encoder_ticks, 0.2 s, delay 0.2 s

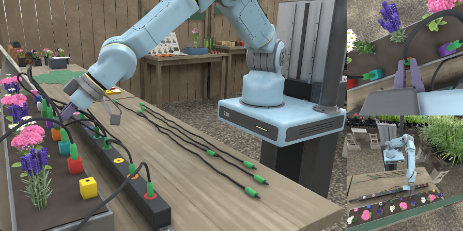R joints -27 54 -27 81 20 6 8, 792 105 132, 72 -11 -69, -17 -99 -2, 10. Torso joints 516. Base. Camera 886 800 352, -47 -83 -30, -87 49 0
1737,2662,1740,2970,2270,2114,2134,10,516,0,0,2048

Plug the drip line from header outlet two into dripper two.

1738,2660,1743,2975,2274,2103,2137,23,516,0,0,2048
